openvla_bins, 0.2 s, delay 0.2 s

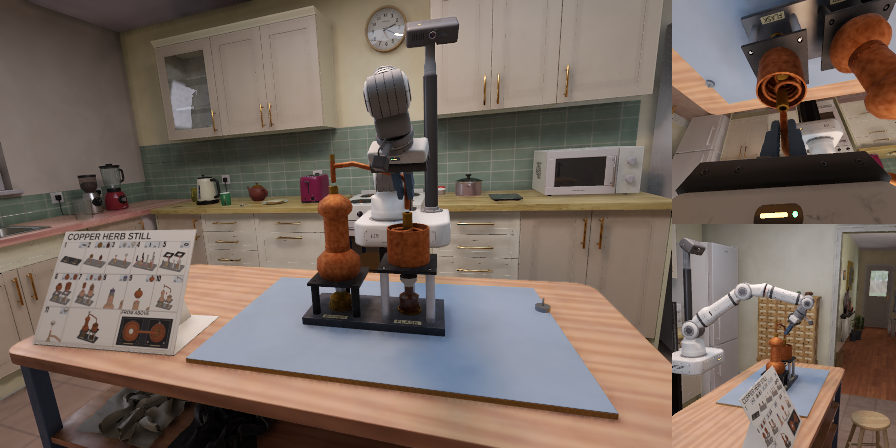R 149 -67 732, 28 69 67, -91 -3 41, 11. Base. Camera 402, -7 -98 -20

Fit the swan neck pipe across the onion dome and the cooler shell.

128 128 128 128 128 128 15 128 128 128
